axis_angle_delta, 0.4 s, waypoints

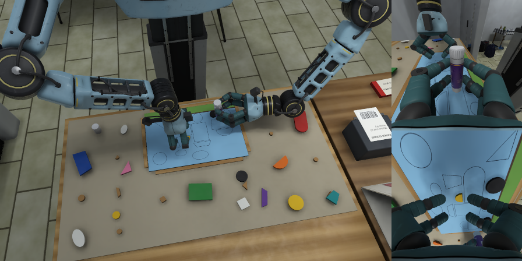R 290 -40 39, 0 17 -99, -99 12 2, 31, tips 19 -24 109, 19 24 109, -19 23 109, -19 -23 109. L 245 89 83, -18 -97 -17, -98 18 0, 16, tips 18 16 130, 19 -16 130, -19 -16 130, -19 16 131. Base. Camera 723 -53 805, -50 7 -86, 17 99 -2

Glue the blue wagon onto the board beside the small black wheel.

right position: 1.0 -14.8 1.0; rotation: -0.15 0.14 -0.98 29.1; gripper: 3.2; index: 0.0 0.1 0.0; middle: 0.0 0.1 0.0; ring: 0.0 -0.1 0.0
left position: 0.0 -0.1 0.0; rotation: 0.94 -0.27 -0.20 0.1; gripper: 0.1; thumb: 0.0 -2.2 -0.9; index: 0.0 3.6 -2.3; middle: 0.0 3.7 -2.4; ring: 0.0 -3.6 -2.3
base: 0.0 0.0 0.0
